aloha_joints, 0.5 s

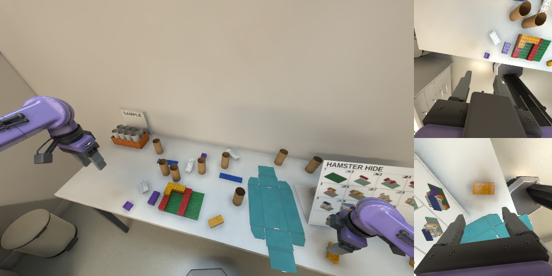R joints 97 123 65 133 -78 -93 -18, 262 -461 98, 0 0 -100, -85 53 0, 83. L joints 152 69 35 105 -35 -110 46, 458 387 306, 0 0 -100, -27 -96 0, 51. Torso joints 795. Base. Camera 133 -2 717, 74 -2 -68, -3 -100 0
[2.653, 1.209, 0.613, 1.841, -0.615, -1.922, 0.806, 0.55, 1.686, 2.146, 1.132, 2.321, -1.367, -1.629, -0.309, 0.88, 0.795, 0.000, 0.000, 0.000]

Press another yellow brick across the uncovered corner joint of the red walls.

[2.652, 1.209, 0.613, 1.840, -0.616, -1.921, 0.805, 0.55, 1.681, 2.223, 1.024, 2.214, -1.480, -1.486, -0.359, 0.88, 0.795, 0.000, 0.000, 0.000]
